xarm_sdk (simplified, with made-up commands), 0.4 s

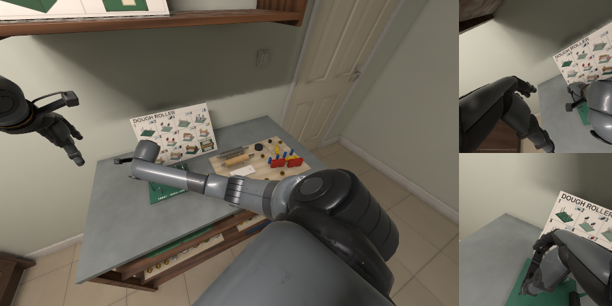R 707 -46 156, 9 30 -95, 96 -29 0, 74, tips 16 3 124, 28 92 125, 6 94 124, -13 42 57. L 604 58 430, 0 0 -100, -100 0 0, 96, tips 17 13 122, 29 -106 123, 6 -107 125, -18 -107 121. Base. Head -41 45. Camera 111 -53 713, 53 -46 -71, -66 -75 0
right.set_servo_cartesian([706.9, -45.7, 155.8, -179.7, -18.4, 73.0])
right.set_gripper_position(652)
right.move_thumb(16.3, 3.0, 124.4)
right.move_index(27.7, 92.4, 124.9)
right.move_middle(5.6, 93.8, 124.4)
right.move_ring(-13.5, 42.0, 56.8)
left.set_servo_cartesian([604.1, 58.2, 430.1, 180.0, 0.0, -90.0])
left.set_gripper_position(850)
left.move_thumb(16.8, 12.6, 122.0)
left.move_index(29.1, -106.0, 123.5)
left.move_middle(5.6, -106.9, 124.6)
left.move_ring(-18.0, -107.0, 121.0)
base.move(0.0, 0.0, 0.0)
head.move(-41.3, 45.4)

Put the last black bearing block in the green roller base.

right.set_servo_cartesian([706.9, -46.3, 145.8, -179.7, -18.5, 73.0])
right.set_gripper_position(524)
right.move_thumb(17.5, 27.4, 123.8)
right.move_index(26.8, 80.4, 125.3)
right.move_middle(5.6, 81.8, 123.6)
right.move_ring(-13.3, 41.7, 57.1)
left.set_servo_cartesian([603.9, 58.0, 430.2, 180.0, 0.0, -90.0])
head.move(-41.2, 45.5)
